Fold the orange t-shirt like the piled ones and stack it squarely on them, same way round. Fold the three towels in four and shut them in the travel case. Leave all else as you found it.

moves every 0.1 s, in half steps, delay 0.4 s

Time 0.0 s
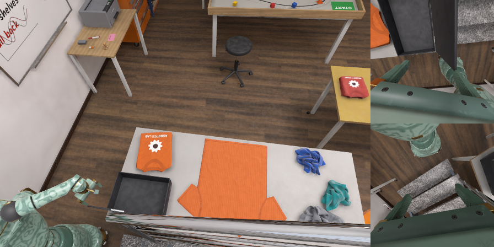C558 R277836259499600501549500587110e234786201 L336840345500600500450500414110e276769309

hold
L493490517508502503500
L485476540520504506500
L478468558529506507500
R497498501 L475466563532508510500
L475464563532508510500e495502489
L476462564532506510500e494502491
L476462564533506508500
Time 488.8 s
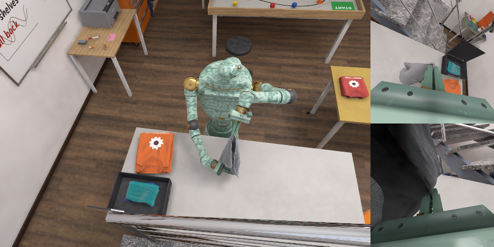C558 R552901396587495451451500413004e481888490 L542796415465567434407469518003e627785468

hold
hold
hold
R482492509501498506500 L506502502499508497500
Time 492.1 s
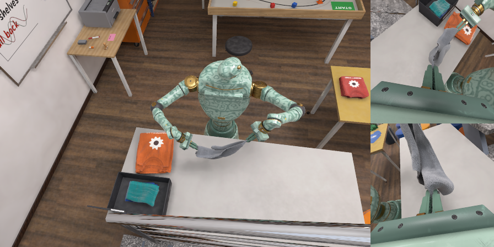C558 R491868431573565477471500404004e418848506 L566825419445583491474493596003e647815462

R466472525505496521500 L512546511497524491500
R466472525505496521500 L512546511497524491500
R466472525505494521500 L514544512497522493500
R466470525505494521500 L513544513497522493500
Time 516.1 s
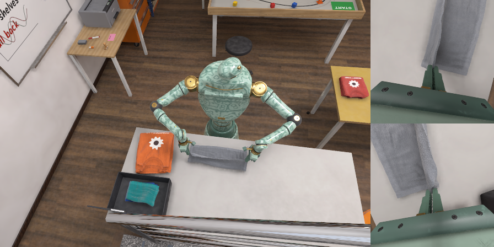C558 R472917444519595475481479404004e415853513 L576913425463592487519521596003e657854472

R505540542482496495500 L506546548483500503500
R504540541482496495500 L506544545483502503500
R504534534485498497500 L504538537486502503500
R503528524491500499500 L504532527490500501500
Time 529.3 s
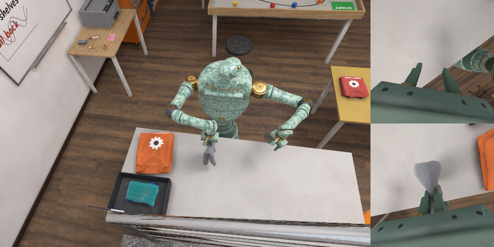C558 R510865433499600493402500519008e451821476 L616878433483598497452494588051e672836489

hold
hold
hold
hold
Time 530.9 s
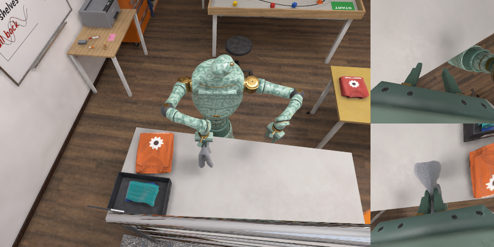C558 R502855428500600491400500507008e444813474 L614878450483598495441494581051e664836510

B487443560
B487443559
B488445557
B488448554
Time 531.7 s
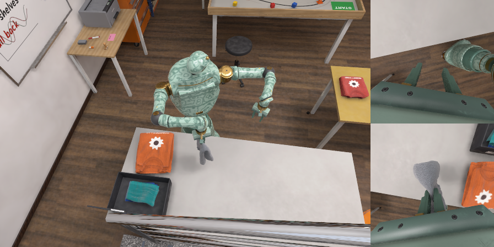C558 R499855434502600492403500474008e430813459 L597878492486598490418494557051e626836564

B494476525
B496483517
B497491510
hold
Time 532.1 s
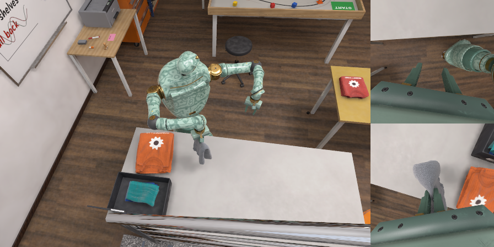C558 R497855436504600492408500462008e425813451 L587878506487598488411494546051e605836582

hold
hold
hold
hold
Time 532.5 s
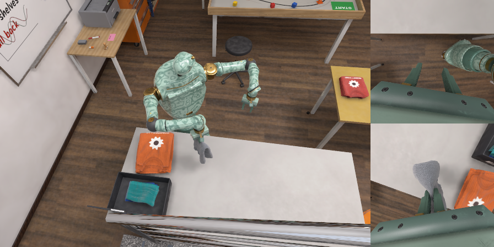C558 R497855437504600492409500457008e424813448 L584878510488598488409494542051e596836589

hold
hold
hold
hold
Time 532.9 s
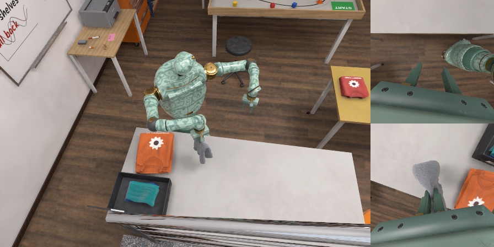C558 R497855437504600492409500458008e424813448 L584878510488598488409494542051e596836589

R471496478500504500500
R442494457497510501500
R427494444497512501500
R427494444496512502500
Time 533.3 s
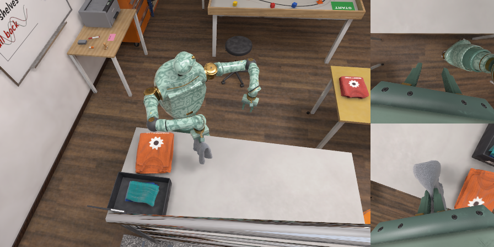C558 R497855437504600492409500458008e424813448 L584878510488598488409494542051e596836589

R429494445498512503500
R429494448498512503500
R428494446496514502500
R429494445496514502500
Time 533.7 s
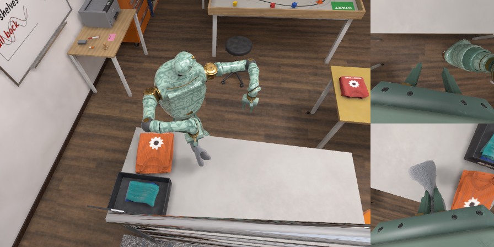C558 R486854428503600491407499464008e416813447 L584878510488598488409494542051e596836589

R429494445497514501500
R430494446497514501500
R430494446496514502500
R430494446498514503500
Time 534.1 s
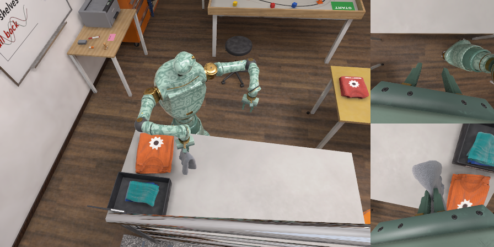C558 R471853416501599488404497473008e405812447 L584878510487598488409494542051e596836589

R433496453499516502500
R436498459498516499500
R439498461498516499500
R441498463498516499500
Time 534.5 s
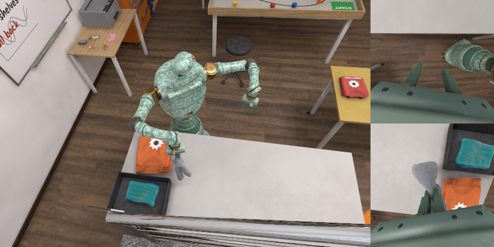C558 R456852405499599487402496481008e396812448 L584878510488598488409494542051e596836589

R440498464498518499500
R440498464498518499500
R438498463499516497500
R439500461499516497500
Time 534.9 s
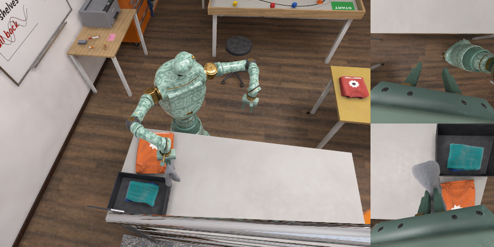C558 R443852395498599487400497492008e391812449 L584878511488598488409494542051e596836589

R439500461498516499500
R442500464498516499500
R454500464498512499500
R467502466498510499500
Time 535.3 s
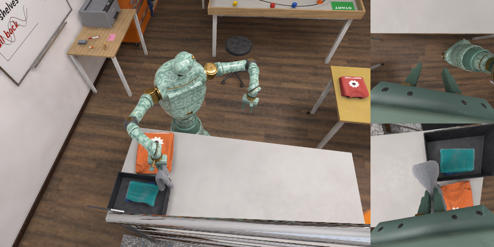C558 R430852388498599487400499504008e387813450 L584878510488598488409494542051e596836589

R475504469500508500500
R477504470500508500500
R475504469498508499500
R477504470498506499500
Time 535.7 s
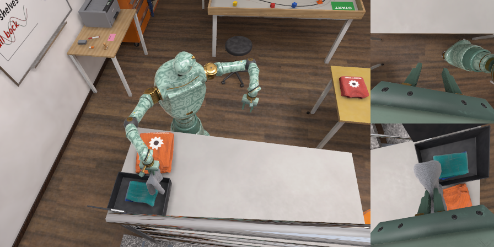C558 R419852380498599487401500513008e387814450 L584878511488598488409494542051e596836589

R486502481500504500500
hold
R500498500
R499498502498502499500
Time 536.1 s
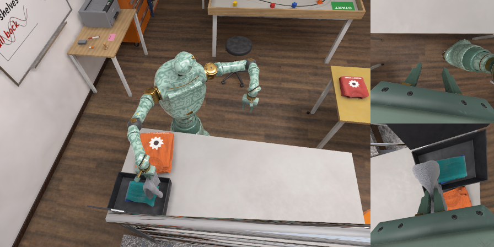C558 R414854373498599487402500518008e393814448 L584878510488598488409494542051e596836589

R499498502498504499500
R500498500
hold
hold
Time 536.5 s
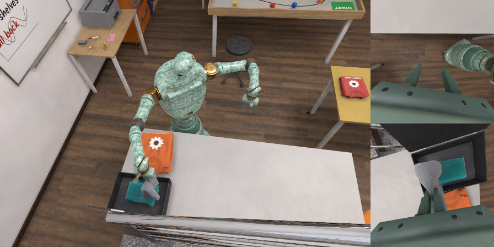C558 R413854371497599487402500518008e397815447 L584878510488598488409494542051e596836589

hold
R499502502 L499502502
R500516500500502500500e498516496 L500516500e501520498
R501534498e494532494 L500532500e503540495
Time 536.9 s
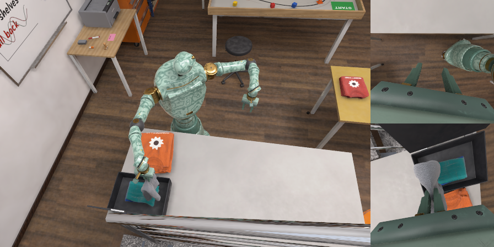C558 R413854371498599486402500519008e397815447 L584878510488598488409494542051e596836589

R501548498e486546493 L501548498502500501500e503554495
R501554498e478548493 L501554498e504552498
R499554502500502500500e478548493 L499556502e503550499
R498550503e480546494 L499550502e503548499
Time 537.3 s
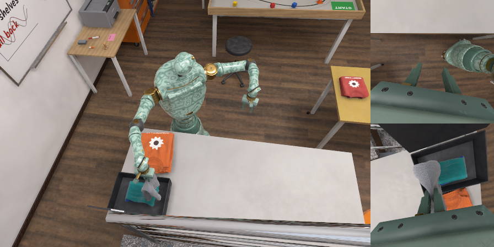C558 R413857371497599486402500520008e396816447 L584880511488598488409494542051e596837589

R499538502e483540493 L499540502e503542499
R499534502e484538494 L499536502e503538499
R498528503e483534496 L499528502e503536499
Re487522498 L499514502498500499500e503528499
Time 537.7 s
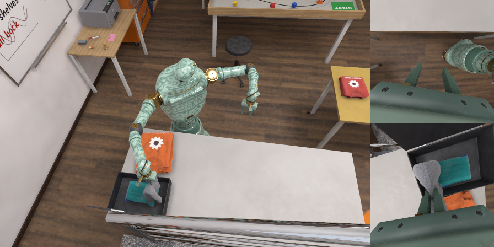C558 R413869371497599487402499520008e392826446 L584892510487598488409493542051e597849588

R498500503e493508500 Le502514501
hold
hold
hold
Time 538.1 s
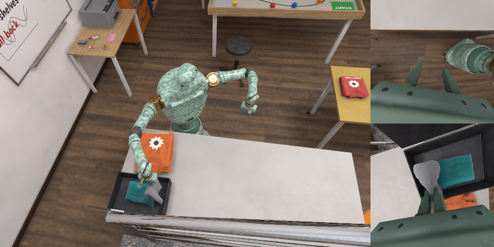C558 R413876371497599487402500520008e388834445 L584899510487598488409493542051e597857588

R507504497501500498500
R513510492504500498500
R513514487
R511516488503502499500
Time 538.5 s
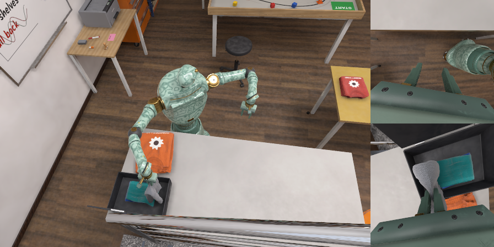C558 R413875371497599487402500520008e388835445 L584899510488598487409494542051e597859589

R493518496 L499498502
R474524502
R463526504
R462528506
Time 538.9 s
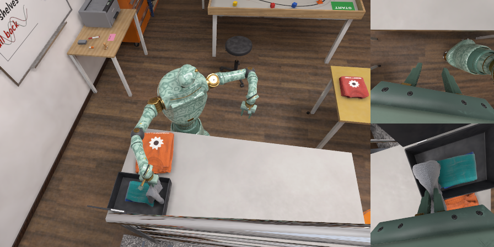C558 R415877369498599489402500519008e392836443 L584899510488598488409494542051e597859589

R464528507499500497500
R466530508499500494500
R464530507500502493500
R464530507500502493500
